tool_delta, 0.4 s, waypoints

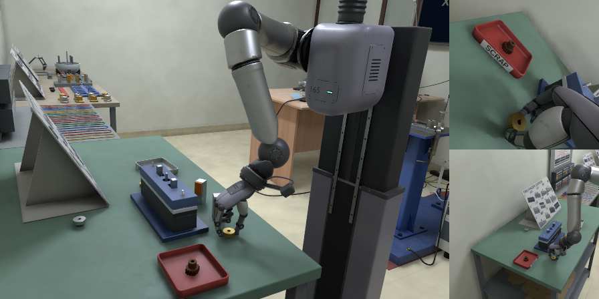R 32 421 712, 0 100 0, -95 0 -31, 12, tips 13 22 104, 13 57 105, 5 37 61, -8 34 55. Base. Camera 436, 2 31 95, 100 -5 0

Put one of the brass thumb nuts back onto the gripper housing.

R497506463500500500488t501515496i502486496m500500496r500500497 B500500500
